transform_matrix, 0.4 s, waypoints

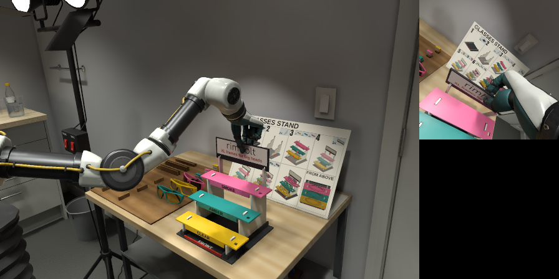R 532 -650 253, 6 1 -100, 95 -32 6, 0, tips 15 40 124, 23 54 125, 6 54 125, -10 43 56, -22 42 51. Base. Camera -330 -907 582, 87 37 -31, 38 -92 -5
matrix: 0.316 0.947 0.064 0.532 0.948 -0.317 0.011 -0.650 0.031 0.058 -0.998 0.253; gripper: 0.000; thumb: 0.015 0.040 0.124; index: 0.023 0.054 0.125; middle: 0.006 0.054 0.125; ring: -0.010 0.043 0.056; little: -0.022 0.042 0.051
base: 0.000 0.000 0.000

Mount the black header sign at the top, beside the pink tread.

matrix: 0.324 0.944 0.066 0.532 0.946 -0.325 0.010 -0.650 0.031 0.060 -0.998 0.243; thumb: 0.017 0.053 0.119; index: 0.022 0.048 0.123; middle: 0.006 0.048 0.122; little: -0.021 0.041 0.052
